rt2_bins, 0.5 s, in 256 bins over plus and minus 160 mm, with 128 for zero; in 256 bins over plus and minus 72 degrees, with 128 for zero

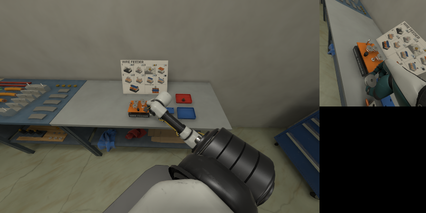R 443 -345 93, 1 0 -100, 100 -9 1, 19, tips 15 23 124, 15 71 125, 7 43 65, -10 41 58, -21 40 53. Base. Head -43 47. Camera 49 -59 675, 50 -46 -73, -68 -74 0

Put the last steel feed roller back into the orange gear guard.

0 201 132 152 128 128 152 242 128 128 128 128 128 128 128 129 126 128 129 127 128 129 127 128 128 128 128 128
